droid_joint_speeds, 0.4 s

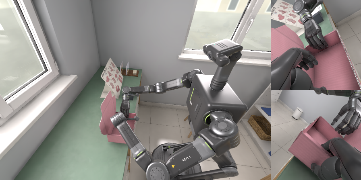R joints 47 24 -36 58 100 -83 -87, 510 -114 783, -5 39 -92, -11 91 39, 4, tips 15 45 122, 20 64 125, 4 63 123, -12 63 121, -28 63 109. L joints 61 27 -55 86 78 -72 -30, 516 53 878, 0 0 -100, -26 97 0, 57, tips 15 -11 124, 21 -83 125, 4 -83 125, -12 -83 122, -28 -85 109. Torso joints 276. Base. Camera 378 580 1611, 8 -79 -61, -99 -13 3

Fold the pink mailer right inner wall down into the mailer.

[0.16, 0.06, -0.37, 0.37, -0.49, 0.11, 0.54, 1.00, 0.000, 0.000, 0.000, 0.000, 0.000, 0.000, 0.000, 0.000, 0.000, 0.000, -0.004, 0.001, 0.000, 0.000, 0.000, 0.00, 0.00, 0.00, 0.00, 0.00, 0.00, 0.00, 0.40, 0.000, 0.000, 0.000, 0.000, 0.000, 0.000, 0.000, 0.000, 0.000, 0.000, 0.000, 0.000, 0.000, 0.000, 0.000, 0.000, 0.000, 0.000, 0.000]
